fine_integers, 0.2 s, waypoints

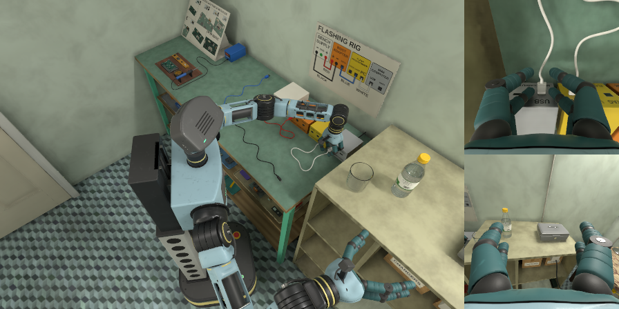R 456 -412 471, 96 28 -7, 29 -94 18, 112, tips 19 -66 131, 19 66 131, -19 66 131, -19 -66 131. L 612 206 62, -1 0 -100, -50 86 0, 22, tips 19 19 131, 19 -19 131, -19 -20 131, -19 20 131. Base. Camera 153 -582 1157, 1 61 -80, 99 -12 -7
45595,-41195,47098,-21871,-5148,-20892,11170,1857,-6585,13116,1857,6570,13121,-1857,6570,13121,-1857,-6569,13122,61161,20612,6185,8194,-30237,43,2198,1862,1903,13085,1857,-1915,13091,-1857,-1954,13124,-1857,1962,13137,0,0,0

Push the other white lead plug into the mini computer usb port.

45616,-41127,47111,-21868,-5161,-20907,11170,1857,-6583,13117,1857,6567,13123,-1857,6567,13123,-1857,-6567,13123,60337,20211,5233,8207,-30308,37,2182,1858,1838,13086,1857,-1928,13085,-1857,-1942,13130,-1857,1950,13143,-5,0,-1
